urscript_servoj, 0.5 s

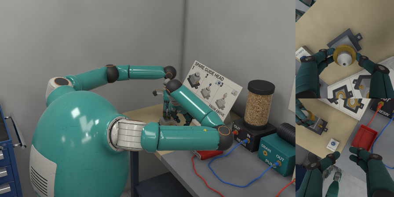R joints 74 59 -43 130 71 -98 156, 433 -138 1033, 41 10 -91, 24 -97 0, 22, tips 0 -20 145, 12 19 146, -12 19 146. L joints 91 31 -66 65 84 -92 -93, 562 65 942, 0 0 -100, 81 58 0, 48, tips 0 33 145, 12 -31 146, -12 -32 146. Torso joints 477. Base. Camera -679 -1024 1868, 63 63 -45, 71 -70 1
servoj([1.2961, 1.0242, -0.7565, 2.2605, 1.2473, -1.7087, 2.7177]) # right
rq_move(210) # right
set_thumb([0.000, -0.020, 0.145]) # right
set_index([0.012, 0.019, 0.146]) # right
set_middle([-0.012, 0.019, 0.146]) # right
servoj([1.5874, 0.5412, -1.1597, 1.1362, 1.4611, -1.6121, -1.6176]) # left
rq_move(159) # left
set_thumb([0.000, 0.033, 0.145]) # left
set_index([0.012, -0.031, 0.146]) # left
set_middle([-0.012, -0.032, 0.146]) # left
set_torso([0.477])
set_base([0.000, 0.000, 0.0000])

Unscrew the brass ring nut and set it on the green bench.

servoj([1.2920, 1.0239, -0.7586, 2.2595, 1.2455, -1.7061, 2.7163]) # right
rq_move(208) # right
set_thumb([0.000, -0.021, 0.146]) # right
set_index([0.012, 0.020, 0.147]) # right
set_middle([-0.012, 0.020, 0.147]) # right
servoj([1.5732, 0.5303, -1.1336, 1.1290, 1.4373, -1.6305, -0.8367]) # left
rq_move(189) # left
set_thumb([0.000, 0.021, 0.143]) # left
set_index([0.012, -0.023, 0.145]) # left
set_middle([-0.012, -0.023, 0.145]) # left
set_base([0.000, 0.000, 0.0001])
